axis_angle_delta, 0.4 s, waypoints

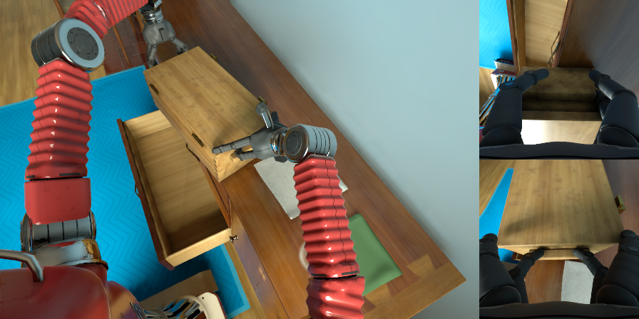R 511 338 930, -16 72 -68, 98 21 -1, 126, tips 18 -97 133, 18 96 134, -18 31 147, -18 -35 146. L 419 749 892, 4 -19 -98, 98 21 0, 62, tips 18 54 147, 18 -24 147, -18 -66 145, -18 67 145. Camera 315 -26 1489, 22 48 -85, 90 -43 0

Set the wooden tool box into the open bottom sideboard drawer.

right position: 0.0 0.1 -0.1; rotation: 0.91 -0.25 0.33 0.7; thumb: 0.0 0.1 0.0; index: 0.0 0.0 0.0; middle: 0.0 0.1 0.0; ring: 0.0 0.9 0.1
left position: 0.0 -0.1 -0.1; rotation: -0.21 -0.94 -0.25 0.4; gripper: 5.5; thumb: 0.0 0.0 0.0; index: 0.0 0.8 0.0; middle: 0.0 0.5 0.1; ring: 0.0 -0.5 0.1
